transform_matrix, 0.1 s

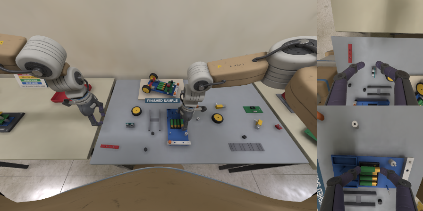R 359 -128 852, 0 -1 -100, -100 0 0, 43, tips 0 -29 146, 0 30 146. L 338 269 935, 1 0 -100, 100 7 1, 26, tips 0 22 146, 0 -21 147. Base. Head 0 54. Camera 93 1 1382, 58 0 -81, 0 -100 0
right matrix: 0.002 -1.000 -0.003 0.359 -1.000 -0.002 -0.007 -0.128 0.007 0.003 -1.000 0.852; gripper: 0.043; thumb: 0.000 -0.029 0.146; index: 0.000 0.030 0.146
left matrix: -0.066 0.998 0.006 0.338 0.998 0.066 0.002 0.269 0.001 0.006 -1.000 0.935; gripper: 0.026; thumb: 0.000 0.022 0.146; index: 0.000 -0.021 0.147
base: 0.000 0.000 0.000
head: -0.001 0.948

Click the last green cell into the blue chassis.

right matrix: 0.002 -1.000 -0.002 0.360 -1.000 -0.002 -0.007 -0.130 0.007 0.002 -1.000 0.852; gripper: 0.028; thumb: 0.000 -0.014 0.141; index: 0.000 0.007 0.139
left gripper: 0.025; thumb: 0.000 0.022 0.147
head: 0.001 0.948
